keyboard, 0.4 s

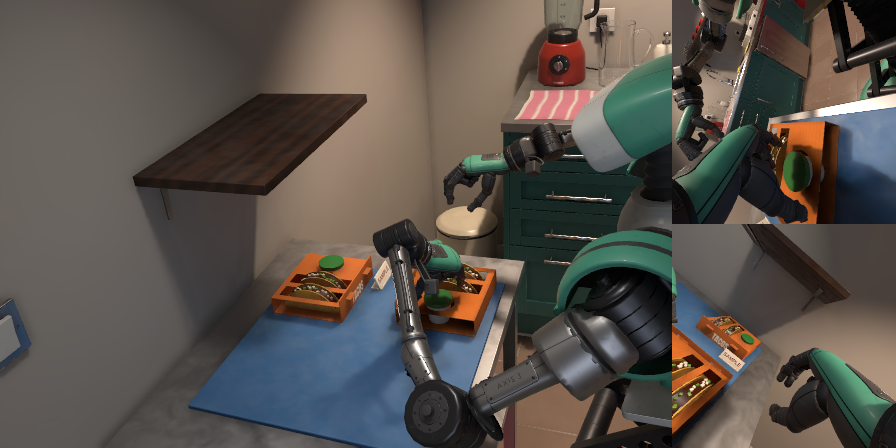R 201 665 1335, -42 90 11, -87 -43 24, 32, tips 15 23 125, 24 71 125, 7 70 125, -10 41 66, -22 39 59. L 116 747 1118, -12 92 37, -93 3 -38, 62, tips 15 6 124, 15 -99 126, 6 -44 74, -10 -40 66, -21 -39 59. Base. Camera 827, -5 46 89, 99 12 0

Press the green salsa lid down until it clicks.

L> d30 r11 w13 k5 e1 l8 x1
